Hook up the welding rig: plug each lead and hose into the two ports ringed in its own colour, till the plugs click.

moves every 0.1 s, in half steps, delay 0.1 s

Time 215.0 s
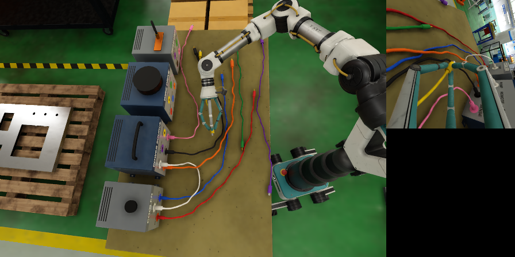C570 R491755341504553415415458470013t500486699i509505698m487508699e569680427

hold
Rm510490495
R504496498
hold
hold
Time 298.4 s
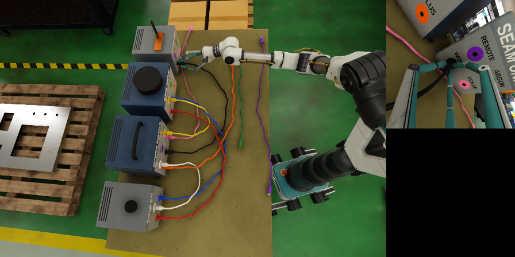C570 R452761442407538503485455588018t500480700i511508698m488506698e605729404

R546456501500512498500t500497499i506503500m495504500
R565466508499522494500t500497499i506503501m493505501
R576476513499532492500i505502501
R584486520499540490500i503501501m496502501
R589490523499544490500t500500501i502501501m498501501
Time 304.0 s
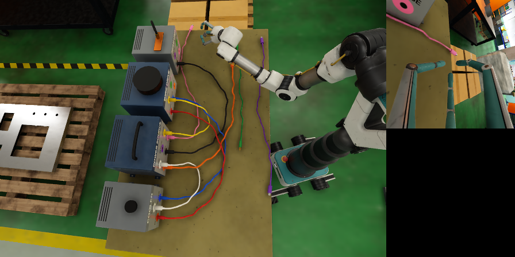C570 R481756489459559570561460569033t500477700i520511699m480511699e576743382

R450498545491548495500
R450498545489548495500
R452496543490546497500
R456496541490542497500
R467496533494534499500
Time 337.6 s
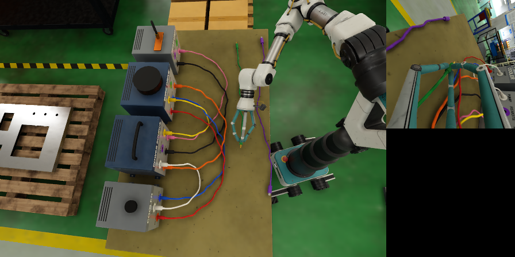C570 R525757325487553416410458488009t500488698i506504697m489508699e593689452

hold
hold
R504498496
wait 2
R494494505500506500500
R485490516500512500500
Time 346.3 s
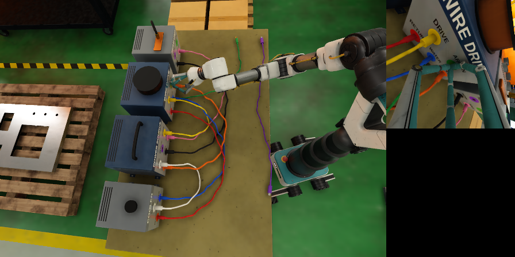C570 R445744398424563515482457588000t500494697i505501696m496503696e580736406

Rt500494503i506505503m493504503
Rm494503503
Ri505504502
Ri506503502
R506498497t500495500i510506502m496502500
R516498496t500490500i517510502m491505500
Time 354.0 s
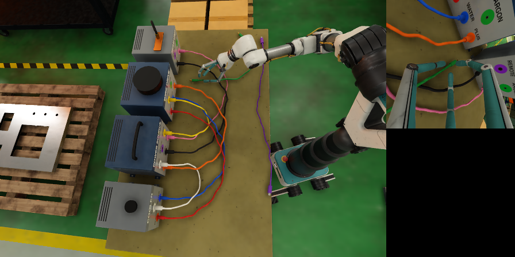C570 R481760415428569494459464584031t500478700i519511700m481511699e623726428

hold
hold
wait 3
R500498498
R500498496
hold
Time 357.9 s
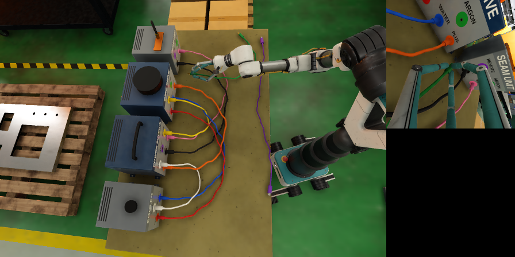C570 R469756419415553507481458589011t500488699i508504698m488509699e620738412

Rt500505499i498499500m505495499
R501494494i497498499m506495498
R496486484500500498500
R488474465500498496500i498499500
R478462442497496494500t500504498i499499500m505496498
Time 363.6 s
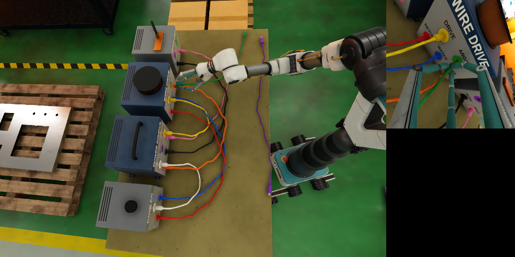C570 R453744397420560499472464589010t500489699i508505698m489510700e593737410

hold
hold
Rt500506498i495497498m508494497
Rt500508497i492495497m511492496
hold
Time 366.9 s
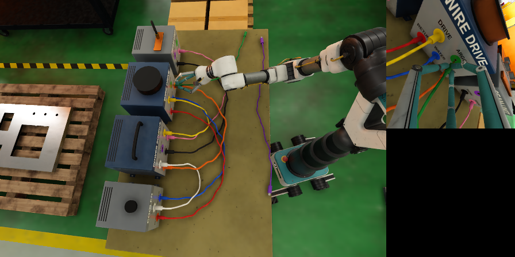C570 R452743397420560510485464592009t500489699i507504698m489509700e590741402

R496498498
R494496499
R492496499
R492496499
R492496501
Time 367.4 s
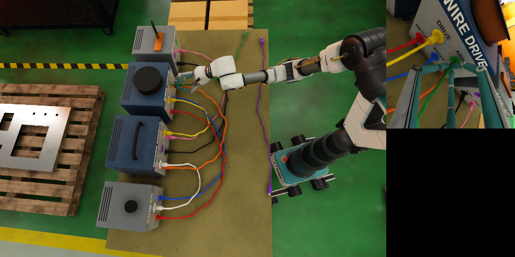C570 R450743397420560510485464592009t500489699i507504698m489509700e588740402

R492496501
R494496501
Ri494497498m510490495
hold
hold
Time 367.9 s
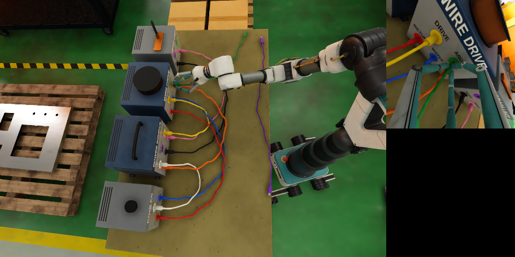C570 R449743397421560510485464592009t500489699i506504698m489509699e587740402

hold
R498496498t500509497i493496497m512489494
R496496498t500511497i492495497m514488494
R494498499t500512496i490495496m515488493
R492498499
R490498499i491495496
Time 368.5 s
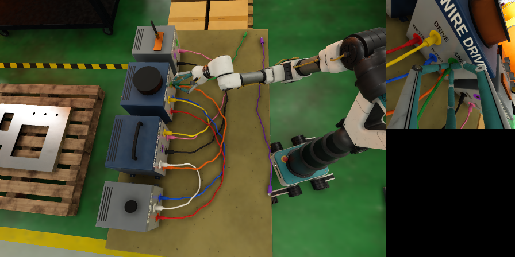C570 R448743397420560510485464592008t500489699i506503698m489509699e586740402

R492498499
hold
hold
R502498498t500514495i489493495m518486491
R504498500t500513495m517488492
R506498499t500504499i496498499m506496498
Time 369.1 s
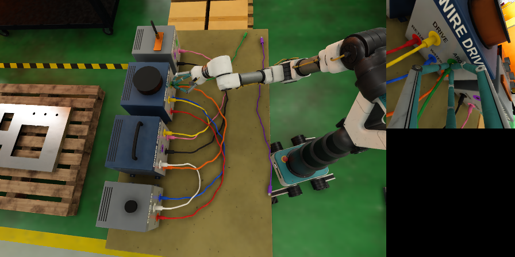C570 R447743397420560510485464592007t500489699i506503697m490508699e586740401

Rt500499500i501500500m499500500
Rt500498500i501501500m498500500
R504498498t500498500i502501500m498500500
Rt500498500i502502500m498500500
Rt500495500i507504501m495502500
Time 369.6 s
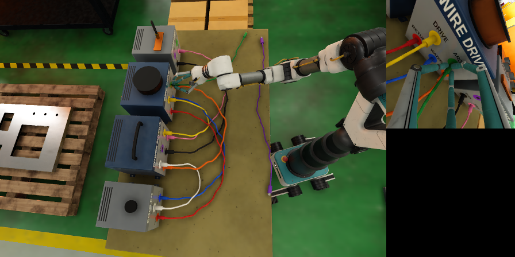C570 R447743397420560510485464592012t500487699i507504697m487510700e586740401

Rt500494500i508505501m494502500
Ri507504501m496501499
Rt500497500i505502501m499499500
R504498500500500502500i503501501
R504500500503500506500
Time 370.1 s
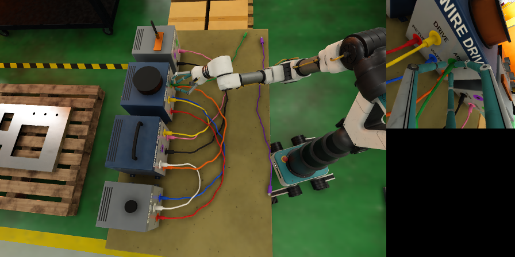C570 R447743397420560510485464592027t500480699i516509699m482511699e586740401

R506504499505500514500
R506508499513500525500
R508514499516500535500t500502500i498499500m503498500
R510514499518500534500t500507500i493496500m507495500e569526469
R510512499515500529500t500503501i499500500m501499500
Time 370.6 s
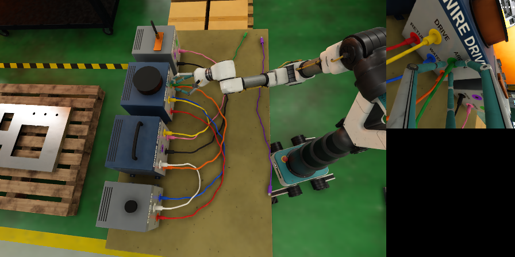C570 R448745398412545514491455589022t500482699i515509699m485509700e596744397

R508504497510500519500t500505499i492496498m507496498
Rt500501500i498499500m502499500
Rt500505500i496498500m504498500
Rt500503501i502501501m499501501
R500496500t500501500i499499500m501500500
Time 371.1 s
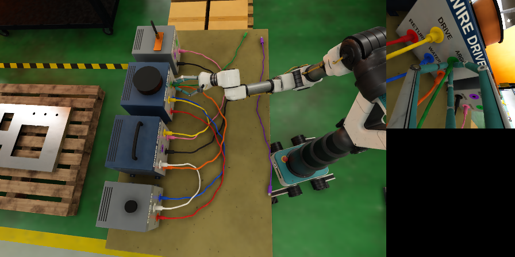C570 R448745398409537516495451587014t500487700i512507700m489507700e600746394

R496494500t500506497i489493496m510494496
R492492501t500513494i480488491m519489492
R488492501t500519493i476486489m524486489
R484494500t500518493i478488490m523488489
R480494500m524488489
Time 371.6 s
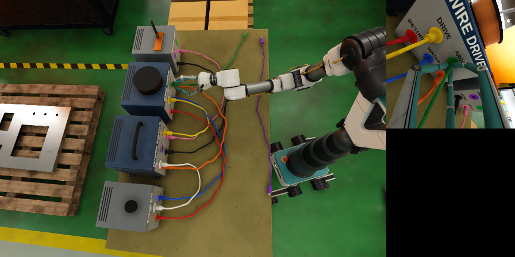C570 R447745398409537516495451587009t500488698i508506698m490505699e599746394

R478496500i480487491
R476496502
hold
hold
hold
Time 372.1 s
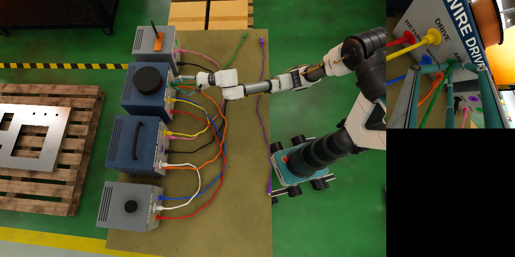C570 R446745398409538516495451587009t500487698i508505698m490504698e597745394

R490496501
R494496501
R498496500
R504496500t500513496i484490494m518491493
R506492499t500505499i494497498m506497498
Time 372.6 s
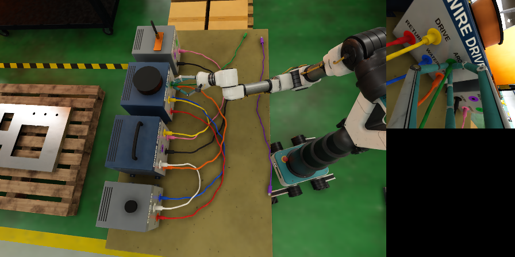C570 R446745398409538516495451587009t500487698i508506698m490504698e598746394

R508488499t500499500i500500499m499500500
R514476499t500499500i501501500
R524464502500502500500t500499500i501501500m499501500e508496515
R537458508500508500500t500499499i503502500m499501499e513498507
R550464519500518498500t500496499i507504500m494504499e515504492
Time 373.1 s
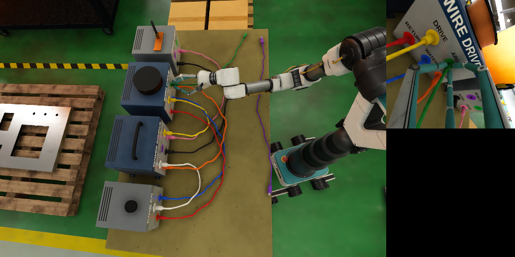C570 R449740399409538517496451587014t500484699i510507698m487505699e599745395

R558482534500528496500t500494500i508504501m493505500
R563496546497538494500i507503501m495505501
R568506557497546492500t500498501m498503501
R570510561495548492500i502501501e508518435
R571512563495550492500e502514441
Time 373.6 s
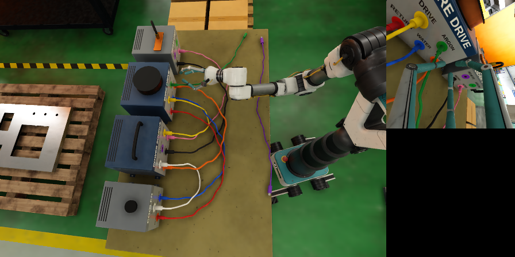C570 R463740411419542541519453586031t500478699i519511699m481511699e603749385

R571514565495550492500e499510446
R571514565495550492500e493508448
R569514565495552492500e487506453
R569514565493550493500
R567512568493550495500
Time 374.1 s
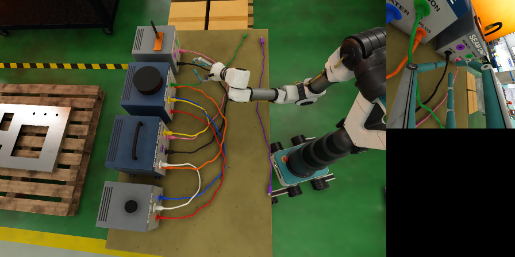C570 R478744426440548564545455577031t500478699i519511700m481511699e602750375

R567514568493550495500
R567514568493550495500
R567514568493550495500e466496481
R567514568492550497500e465494489
R567512570492550497500e461494496
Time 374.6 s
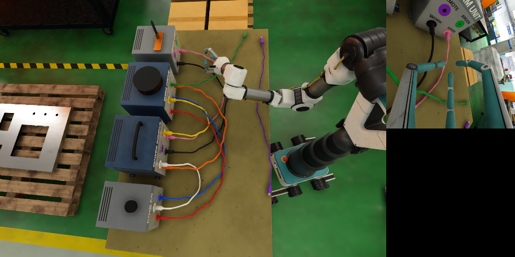C570 R494748442466554577568457559031t500478699i519511700m481511699e597750369

R567512572492550497500e458492498
R567512572492550499500e456490502
R567514572492550499500e454490507
R567514572492550499500e453488513
R568514574492550499500e452486519
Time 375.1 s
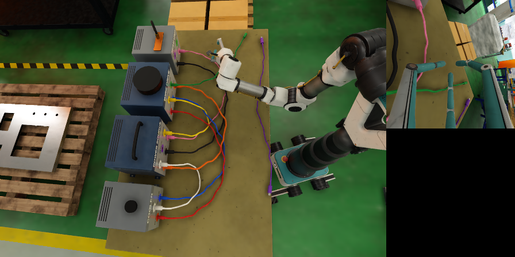C570 R507751455492558581583459538031t500478699i519511700m481511699e589749370

R566512574492550501500e452484523
R568512574492550501500e451482529
R568512574492550503500e451480533
R568512574490550503500e452478539
R565514572492548503500
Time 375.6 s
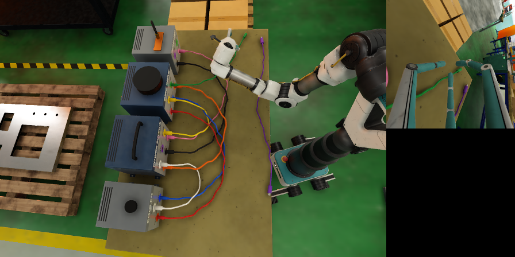C570 R522755471520563575592461509031t500478699i519511700m481511699e580745375

R561512568492544503500
R552510555494536503500
R538504538496526502500
R524500522
hold
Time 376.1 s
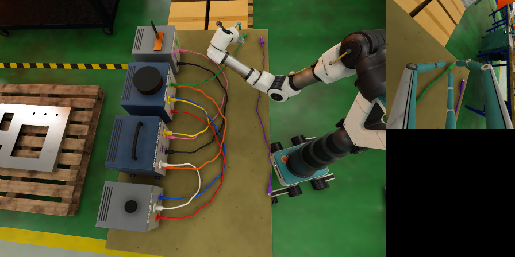C570 R533757481536567565592462488031t500478699i519511700m481511699e573742381

hold
hold
hold
R513506505506500497500
R523518512512500495500
R540534520519500490500
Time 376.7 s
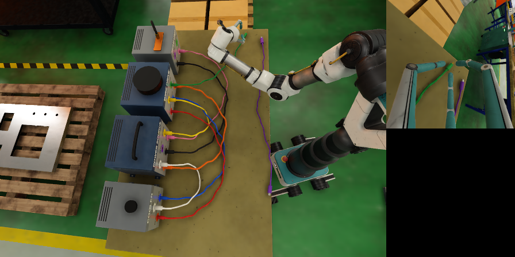C570 R535758482537565567591461487031t500478699i519511700m481511699e575742381

R551544525523500490500
R546548521521500490500
R534546515516500494500
R519540508
R511536505t500502500i497498500m502499500
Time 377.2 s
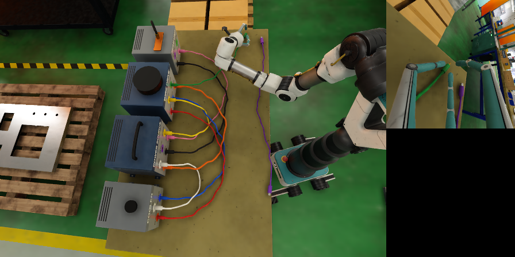C570 R542767487540554574589458482031t500478699i519511700m481511699e585746381

R506528503t500508500i495497500m507496500
R504520502t500509500m508495500
R502512500t500504500i495497500m504498500
R502508498i498499499
R502508498t500504498i492495497m506494497
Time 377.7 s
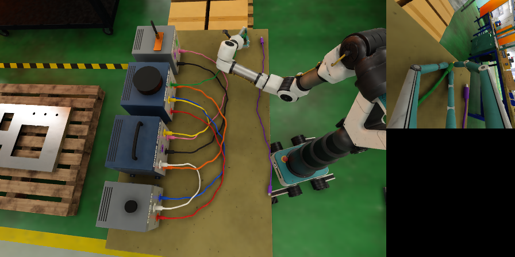C570 R543771487540553575589458481016t500486699i513508699m488509699e586746381

Rt500509496i486492494m513490494
Rt500512496i483490493m517487492
Ri488493495m516486493
R504500498m515486493e503498510
R504492498m514485493
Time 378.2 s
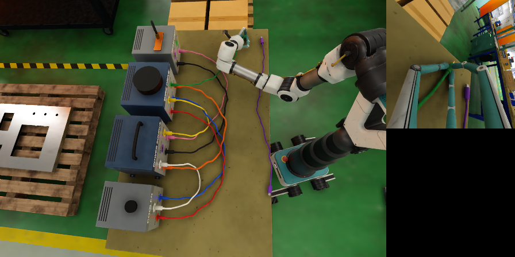C570 R543771487540553575589458481009t500489698i507504697m491509698e586746381

R504480498
R502462498
R502438498t500507498i495499498m508489496
R502424498
R502424500
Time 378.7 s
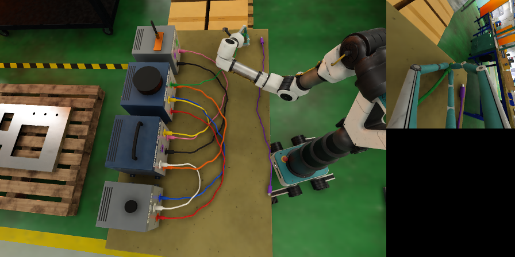C570 R543762487540554574589458482009t500487698i506504697m488507699e585746382

R502436500i497499499m510490495
R502458500
R504478498500500498500
R504490498
hold
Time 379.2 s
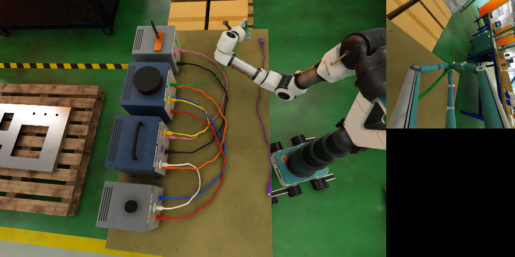C570 R543756487541553574589458482009t500487698i506504697m488507699e583745383

hold
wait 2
R496496496500494500500
R487494491500488500500m511489495
R474492484500476502500
R464488480500466502500e532512495
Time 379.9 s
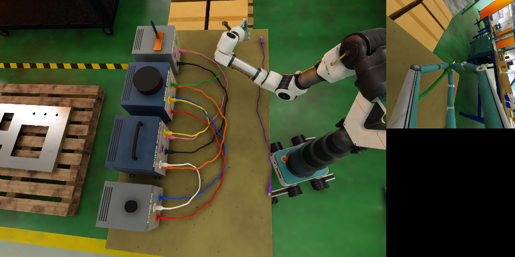C570 R541755487536553576590458487009t500487698i506504697m488507699e584745382

R453486477500458502500e542514494
R449484475500454500500
R447486475498450500500t499508497i498499499m511488494
R447486475498450500500
R445484475498450500500
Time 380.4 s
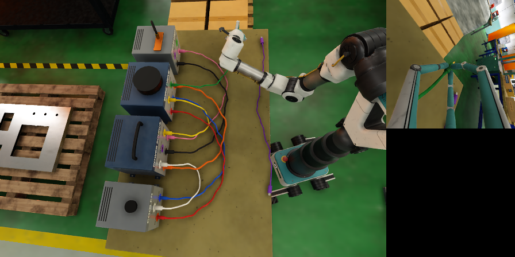C570 R528753482510554583589458516009t500487698i506504697m488506699e593748381

R445484475500450500500e543504512
R445484475500450502500e544502520
R445484477498450502500t499508497i499499500
R448484479498450502500
R446482479498448500500
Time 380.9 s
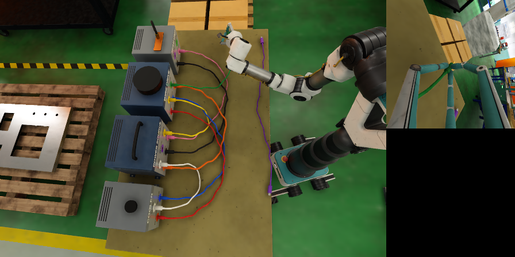C570 R515751478481555581578459546009t500487698i507504697m489506698e602749383

R445484477498448500500
R446484479498450500500e537490547
R444484480498450500500e536486555
R444484481500450500500e534484561
R444484482500450500500e530480563
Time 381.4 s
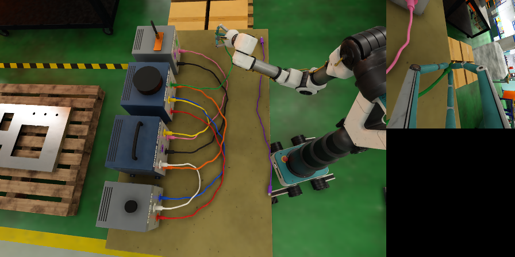C570 R500748473452556568554459573009t500487698i507504697m489506698e610747392

R444484482500450500500
R444484482498448500500
R444484482498448500500
R442482482498448500500t499510497i498499499m512487493
R442484482498450500500t499510497
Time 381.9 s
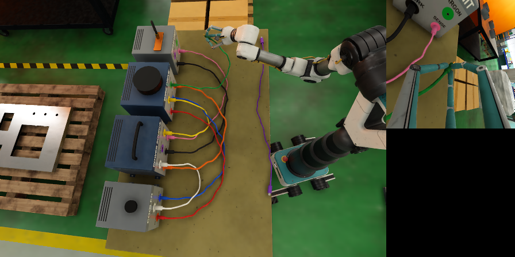C570 R486745468431556546525459588009t500487698i507503697m489506698e615742405

R440484484498450498500t499509498i499500500m511488495
R442484484500450498500t499510497i497499499m513487494e503440594
R440482486500450498500t499510497i498500500m512488494e498434597
R440484484500450500500t499511496i496498499m514486493e491430593
R438486486498456500500t499513496i494497498m515485492
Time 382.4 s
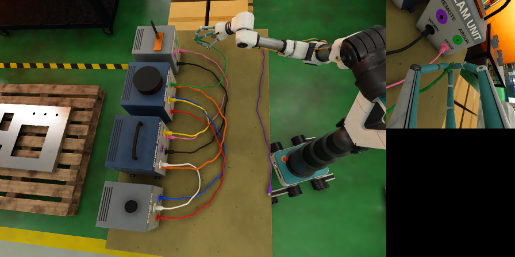C570 R474743464421557523496459591009t500487698i506504697m489506698e615731423

R439490488498462500500t499513495i493496497m516484491
R441496494498474500500t499511497i497498499m514486493
R445498497500484500500t499508497i500501500m511488494
R458500500t499509497
R470500499t499509497
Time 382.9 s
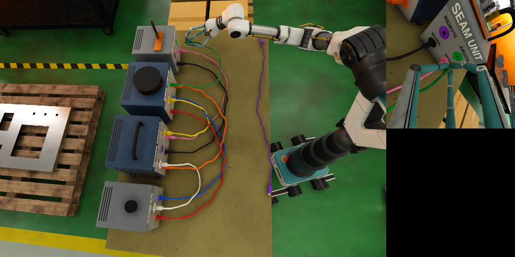C570 R461743462418557507480459589009t500487698i507504697m489506698e607722433

R484500500t499509497i499499500
hold
hold
hold
hold
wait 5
